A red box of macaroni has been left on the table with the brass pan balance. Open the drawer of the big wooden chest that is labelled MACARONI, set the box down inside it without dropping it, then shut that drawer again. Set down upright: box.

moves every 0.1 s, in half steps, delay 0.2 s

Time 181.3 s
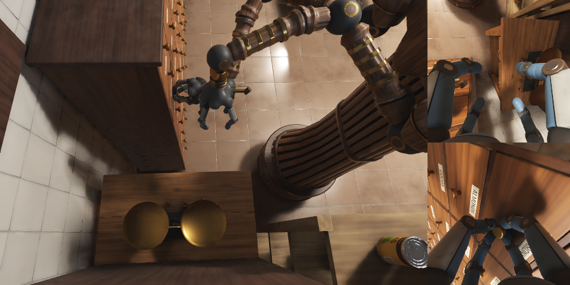C570 R463780415418554515456422544016t500482679i518498678m499518678r482498678e557686484 L510735363502596471574479436099t500559679i559500679m500441679r441500678e608654416

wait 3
L501500497
L500500496
hold
L501500497
hold
hold
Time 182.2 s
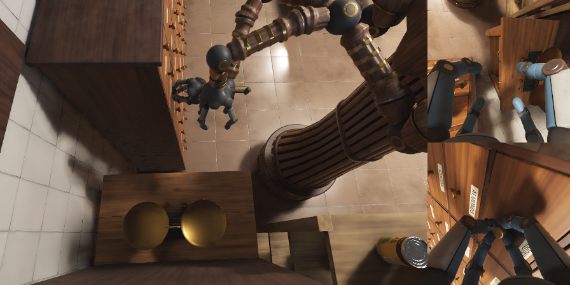C570 R463780415418554515457421544017t500482679i518499678m499518678r482499678e557686484 L510735363502596471574479436099t500559679i559500679m500441679r441500678e608654416

R496498497t500512493i488499493m500489494r516499491
R498498497t500501500i499500500m500499500r501500500
R500498496t500499500i501500500m500501500r499500500
R501498497t500498500i502500500m500502500r499500500
R503498498t500498499i503500500m501502500r499500499
R505496497t500498499i504500500m501503500r499500499
R513492495t500492500i511501501m501511501r492501499
R526484493t500487500i519501501m502519501r484501500
